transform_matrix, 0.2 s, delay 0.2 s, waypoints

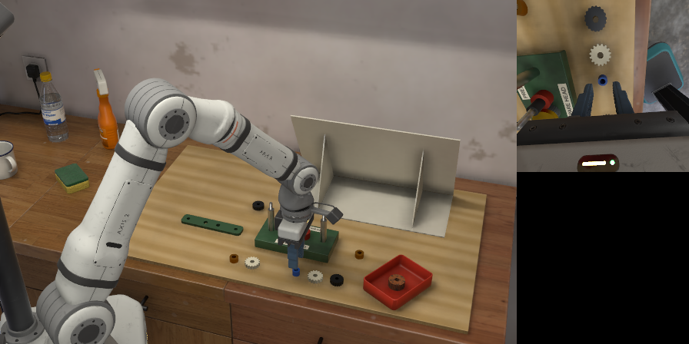R 516 199 60, 0 0 -100, -53 -85 0, 30. Base. Camera 230 -961 1077, 15 82 -55, 98 -19 -2
matrix: 0.850 -0.527 -0.002 0.516 -0.527 -0.850 0.004 0.199 -0.004 -0.003 -1.000 0.060; gripper: 0.030
base: 0.000 0.000 0.000

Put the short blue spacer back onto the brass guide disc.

matrix: 0.849 -0.529 -0.002 0.516 -0.529 -0.849 0.003 0.199 -0.003 -0.001 -1.000 0.045
base: 0.000 0.000 -0.001
